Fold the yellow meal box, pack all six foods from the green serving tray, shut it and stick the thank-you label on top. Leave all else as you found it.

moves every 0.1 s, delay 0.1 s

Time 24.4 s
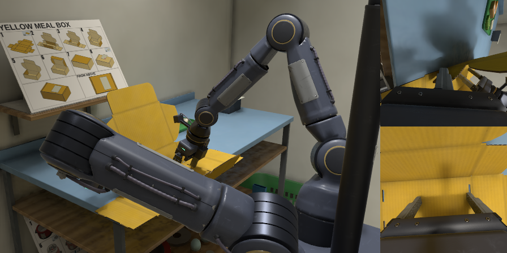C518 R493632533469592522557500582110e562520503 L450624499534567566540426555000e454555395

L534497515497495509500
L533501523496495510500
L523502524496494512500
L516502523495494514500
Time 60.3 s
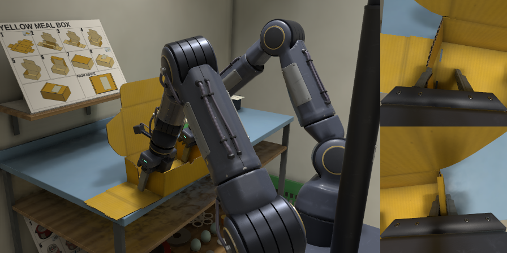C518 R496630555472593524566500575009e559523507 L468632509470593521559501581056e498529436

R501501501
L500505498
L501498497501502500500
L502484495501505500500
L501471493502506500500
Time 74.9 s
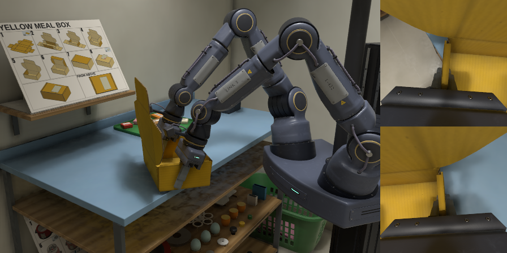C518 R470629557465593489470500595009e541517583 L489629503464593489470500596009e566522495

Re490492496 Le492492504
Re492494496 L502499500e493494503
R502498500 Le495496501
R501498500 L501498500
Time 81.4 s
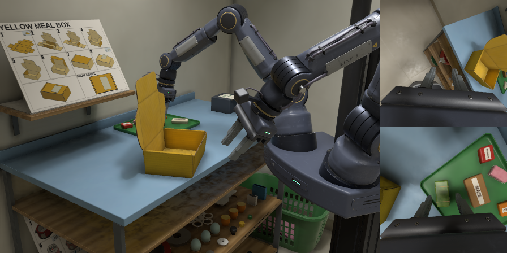C518 R468615628481598492461500592057e537514602 L522587467448582523472458586040e621501460

R502503500
R502515499
R502525498500499500500
R502526498
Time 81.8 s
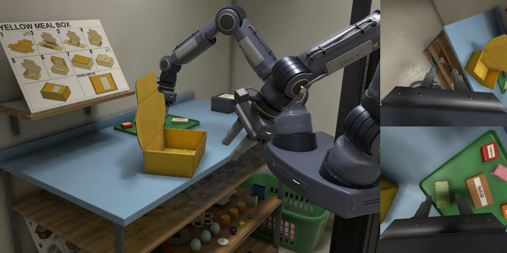C518 R468619628481598492461500592057e535515602 L522587467448582523472458586040e621501460

R502523499
R501522499
R501518500
R501509500
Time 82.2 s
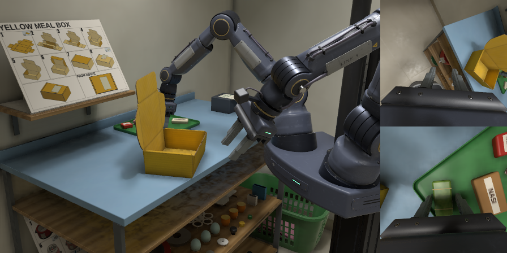C518 R468630627481598491460500592057e531520603 L522587467448582523472458586040e621501460

hold
hold
R501499500500500501496
hold
R501499500500500500500
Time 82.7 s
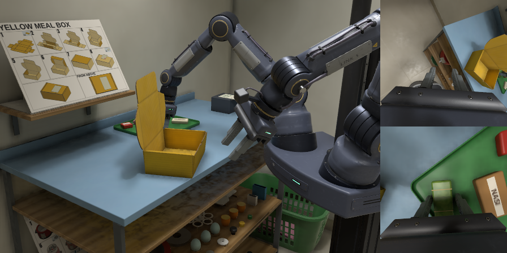C518 R468631627481598491460500592057e530521604 L522587467448582523472458586040e621501460

hold
R501499500500500500496
hold
R501499500500500500496
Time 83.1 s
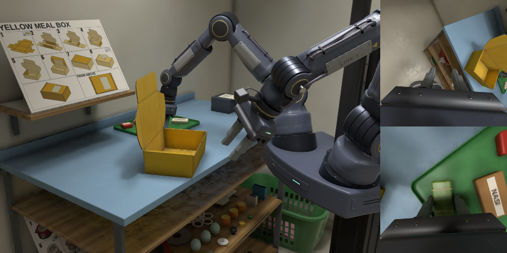C518 R468631627481598491460500592049e530521604 L522587467448582523472458586040e621501460

hold
R501499500500500500496
hold
R501495500
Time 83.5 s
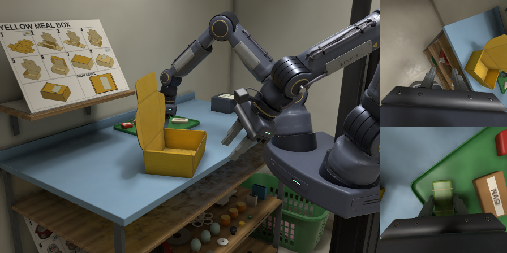C518 R468631627481598491460500592043e530521604 L522587467448582523472458586040e621501460

R501484500500500500496e505493494
R501473500
R500469499
R501472500500500500496
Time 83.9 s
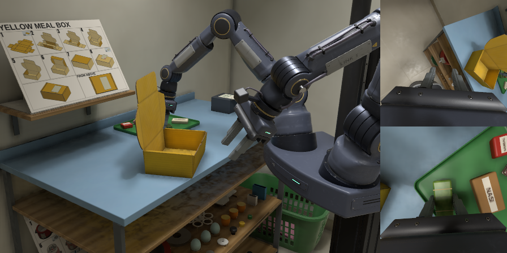C518 R469625627481598491460500592041e532518602 L522587467448582523472458586040e621501460

R501484500
hold
hold
hold
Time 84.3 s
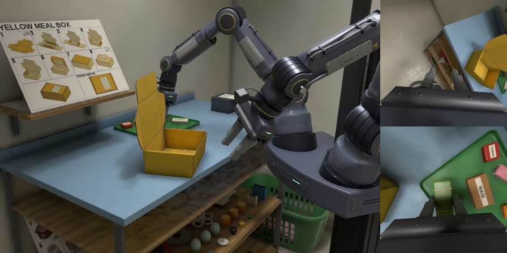C518 R468618627481598491460500592041e535515601 L522587467448582523472458586040e621501460

hold
R529487491500510500500
R555475481501521500500
R558473475500522501500e563465498
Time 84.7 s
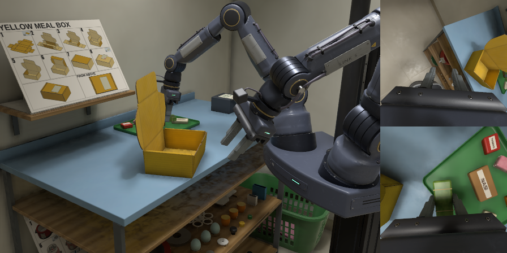C518 R477615625480598494471500596041e540511600 L521587467448582523472458586040e621501460

R549479473500519499500e561476514
R536483466500518499500e551486518
R519487450500517500500
R502493439500513499500
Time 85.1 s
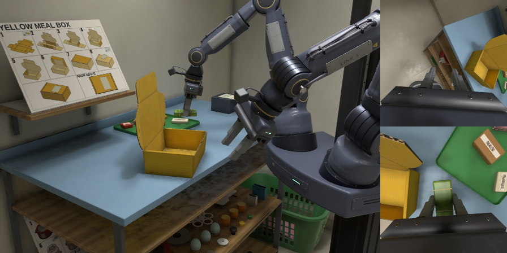C518 R495606611479598500500500600041e567500604 L522587467448582523472458586040e621501460

R488497434500509499500
R480499437500507500500
R478500436499506501500
R479503438499505501500
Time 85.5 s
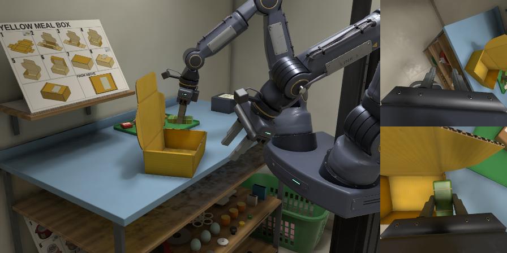C518 R489605582480598504514499599041e563499591 L522587467448582523472458586040e621501460

R480509442499505500500
R485520455499504500500
R492534478
R498540495
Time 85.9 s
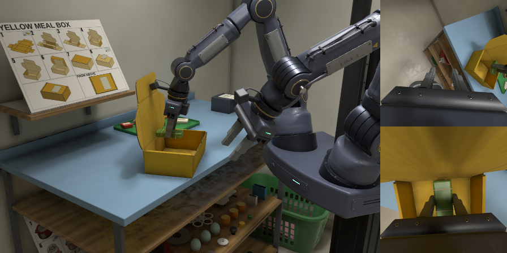C518 R481612560480598505521500598041e553504571 L522587467448582523472458586040e621501460

R500538501
R501532502
R501525502
R501518501
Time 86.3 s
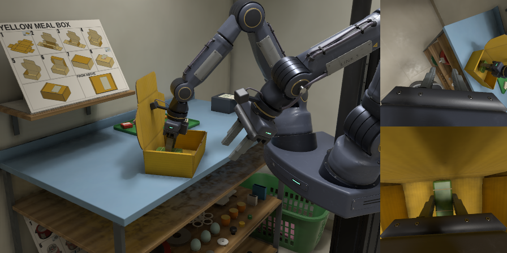C518 R480628560480598504521500598041e544511566 L522587467448582523472458586040e621501460

hold
R501501501
hold
hold
hold
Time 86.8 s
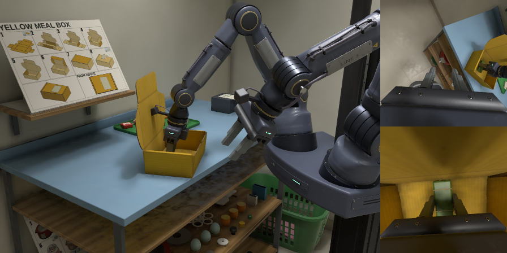C518 R480632560480598504520500598041e541513565 L522587467448582523472458586040e621501460

hold
R500499501
hold
hold
R501500501
hold
R501500501500500500514
R501500501500500500508
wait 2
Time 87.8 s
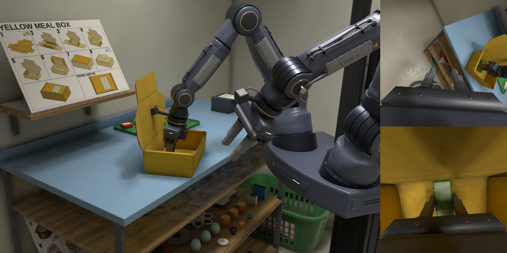C518 R480632560479598504520500598041e541513565 L522587467448582523472458586040e621501460

hold
hold
R500497500
R500484500
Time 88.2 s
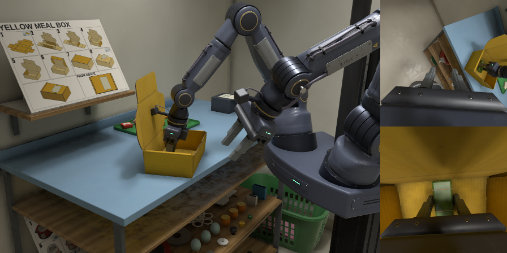C518 R480632560480598504520500598049e541513565 L522587467448582523472458586040e621501460

R501469500
R501457500
R501452503
R507458518500497500500
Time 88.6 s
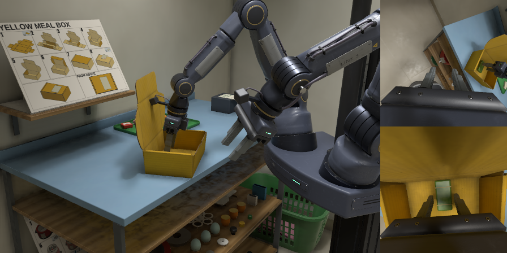C518 R480620560479598504520500598049e548508568 L522587467448582523472458586040e621501460

R514471537501494500500
R519484552501491500500
R522494559500489500500
R523499561500489499500
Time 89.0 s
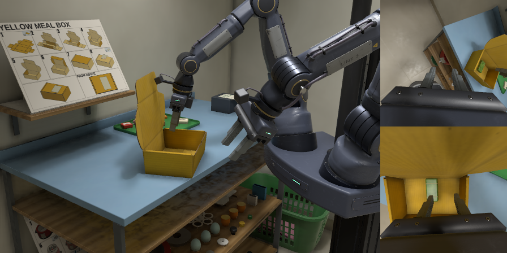C518 R486606574479598503512500599049e559500584 L522587467448582523472458586040e621501460

R523499563500489499500
R519499562500488500500
R514501564501487500500
R498503560501486500500
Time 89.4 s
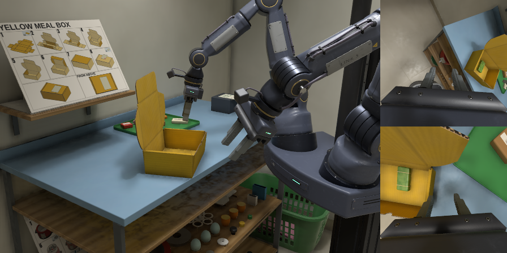C518 R495606602479598498494501600049e568499604 L522587467448582523472458586040e621501460

R481505558500484500500
R466507552500482500500
R456509548501481500500
R451510544501481500500
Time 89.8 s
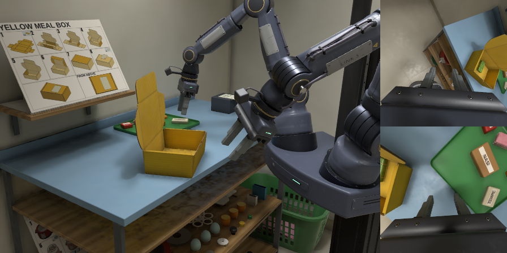C518 R488608626480598493471501596049e557503607 L522587467448582523472458586040e621501460

R450510542500482501500
R451510541500483501500e451545517
R453509539501484501500
R466506528501488501500
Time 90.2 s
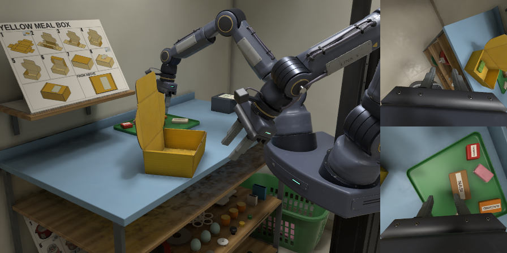C518 R466613646483598488446501584049e534520613 L522587467448582523472458586040e621501460

R486502513
R497499502
hold
hold
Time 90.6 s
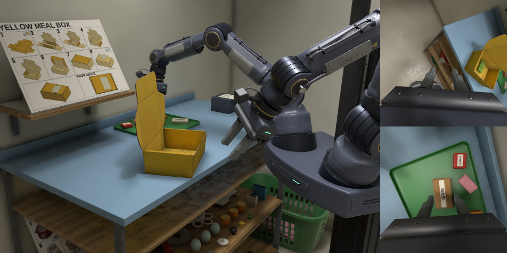C518 R457615653484598487437500578049e526531618 L522587467448582523472458586040e621501460

R501499499500499500500
R501499499500499500521
R501499500
hold
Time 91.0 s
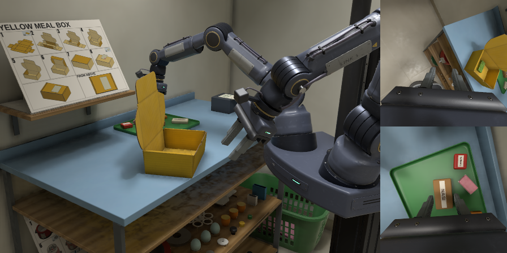C518 R457615653484598486436500577049e526531618 L522587467448582523472458586040e621501460

hold
hold
hold
R501501499
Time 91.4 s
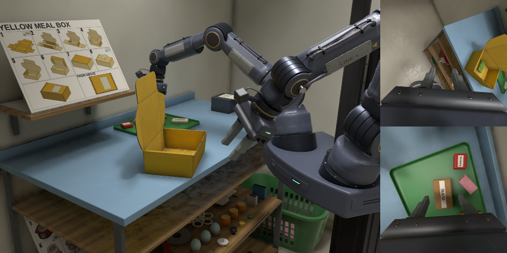C518 R457615653484598487436500577070e526531618 L522587467448582523472458586040e621501460

R502512499
R502523498500499500500
R502526499
R502524499
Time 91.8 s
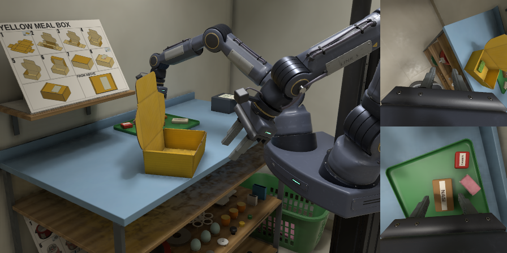C518 R457620653484598486436500577070e525533618 L522587467448582523472458586040e621501460

R501522500
R501519500
R501511499
hold
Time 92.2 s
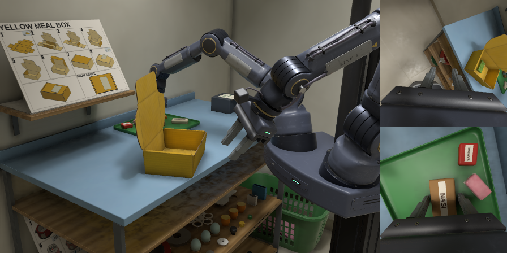C518 R457631653484598486436500577070e523537620 L522587467448582523472458586040e621501460

hold
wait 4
R501498499
R501498499500499500500
hold
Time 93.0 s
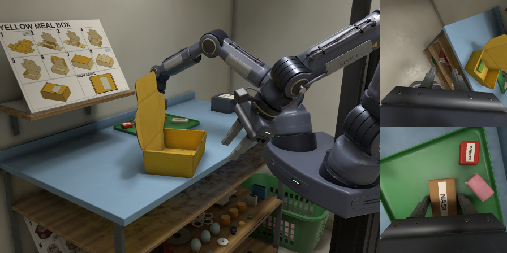C518 R457632652484598486436500577070e523538619 L522587467448582523472458586040e621501460

hold
R501499500500500500496
hold
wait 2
R501499500500500500496
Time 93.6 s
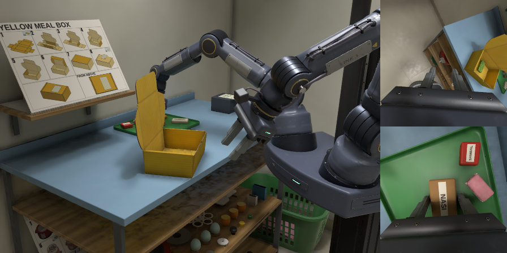C518 R457631653484598486435500576068e523538620 L522587467448582523472458586040e621501460

R501499500500500501496
R501499499500500501496
R501499499500500500496
R501499500500500500496
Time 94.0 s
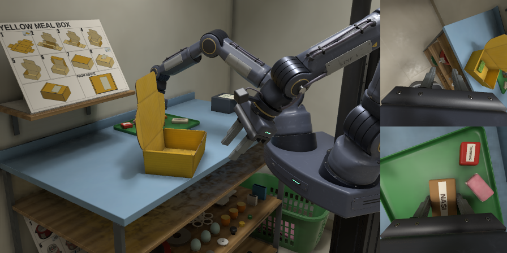C518 R457632652484598486435500576060e523537620 L522587467448582523472458586040e621501460

hold
R501499500500500500496
hold
R501492500
R501480500
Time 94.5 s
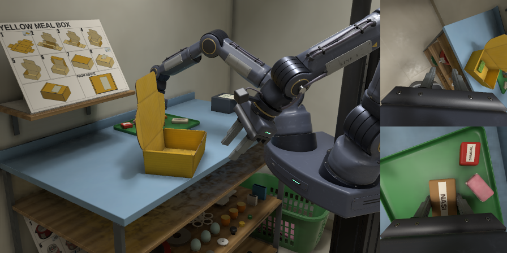C518 R457631652484598486435500576058e523538620 L522587467448582523472458586040e621501460

R501470499
R501467499
R501474499
R501488500
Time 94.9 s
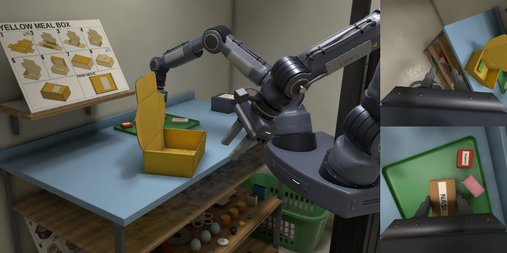C518 R457621653484598486435500576057e525533619 L522587467448582523472458586040e621501460

R501497500
hold
hold
hold
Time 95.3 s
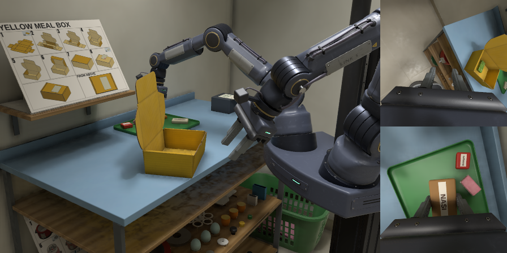C518 R457618653484598486435500576057e526532619 L522587467448582523472458586040e621501460

R520492484500508500500
R539486468500516500500e530453474
R549481460501520500500
R552482459500521499500
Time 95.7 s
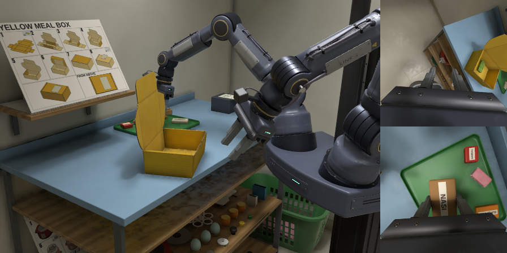C518 R468615643482598489448500585057e533521613 L522587467448582523472458586040e621501460

R553483457500521499500
R552483457500521499500
R545484453500520500500
R533487447499518500500
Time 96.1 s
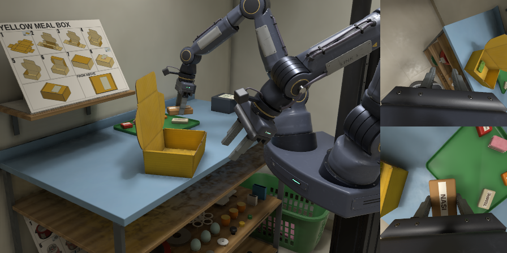C518 R490608624479598496478499598057e557503605 L522587467448582523472458586040e621501460

R519491442499516499500
R503495439500512499500
R491498437500509499500
R484499437500508500500
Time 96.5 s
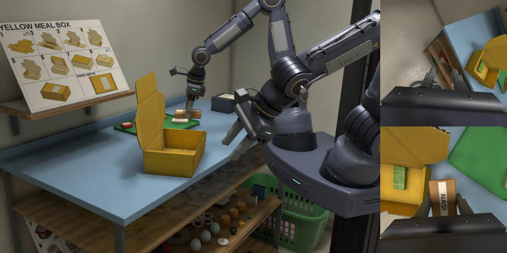C518 R495605598479598500499500600057e570499604 L522587467448582523472458586040e620501460

R482499437500507500500e480502452
R482500438500506500500
R482500437499506501500
R482500439499507501500
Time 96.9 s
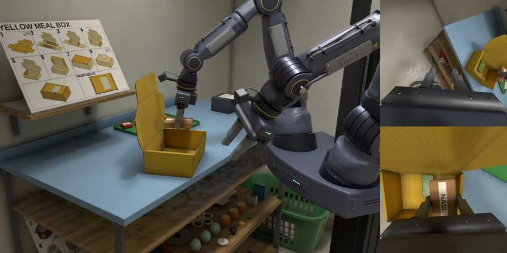C518 R487605570480598503510499599057e561500584 L522587467448582523472458586040e621501460

R483504443499506501500
R485512448500505500500
R488522461500504500500
R495534482
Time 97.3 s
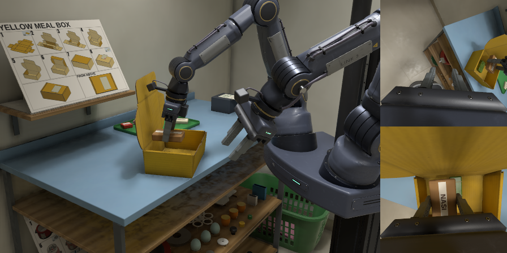C518 R480609546480598505519499598057e554506564 L522587467448582523472458586040e621501460

R499540497
R501536502
R501528502
R501524502
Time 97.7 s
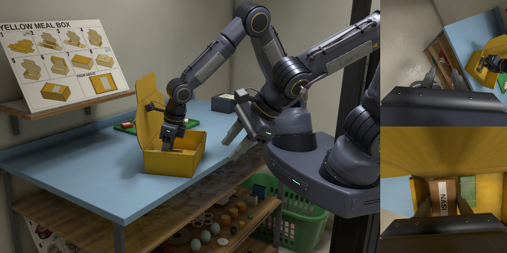C518 R479625543480598505520500598057e546513556 L522587467448582523472458586040e621501460

R501517501
R501507501
hold
hold
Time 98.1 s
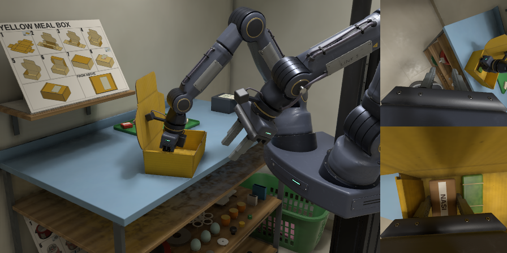C518 R479632543480598504520500598057e542517554 L522587467448582523472458586040e621501460

hold
hold
R500499502
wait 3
R501500501500500500514
R501500501500500500508
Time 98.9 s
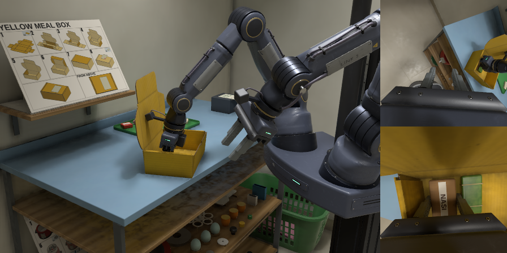C518 R479632544480598505520500598057e542517554 L522587467448582523472458586040e621501460

hold
hold
R501499500500500500496
hold
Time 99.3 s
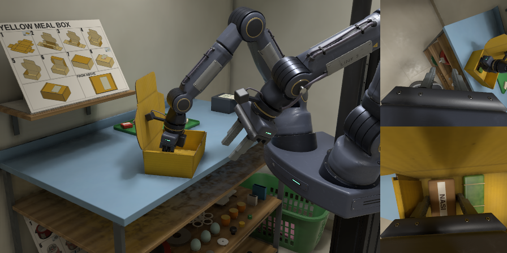C518 R479632544480598505520500598065e542517554 L522587467448582523472458586040e621501460

R501492501
R500477501
R500461501
R501451500
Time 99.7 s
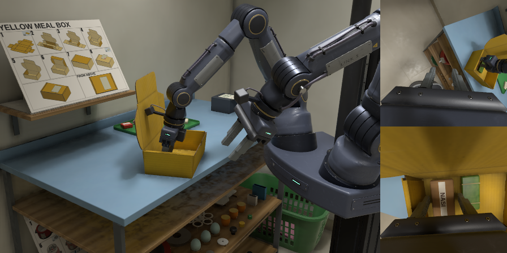C518 R479625544480598505520500598068e545514555 L522587467448582523472458586040e621501460

R504453511500499501500
R510466532499497502500
R516480552499495502500
R519492561500494503503
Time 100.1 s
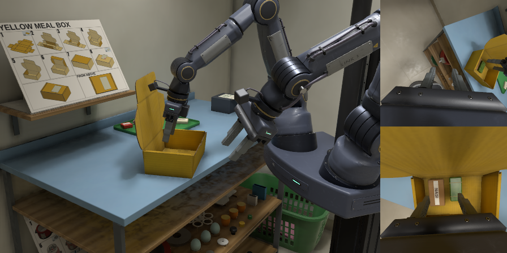C518 R481607553477597503517501599068e554505566 L522587467448582523472458586040e621501460

R520498565500494504500
R520499565500493504500
R521498566500493503500
R521498566500494503503
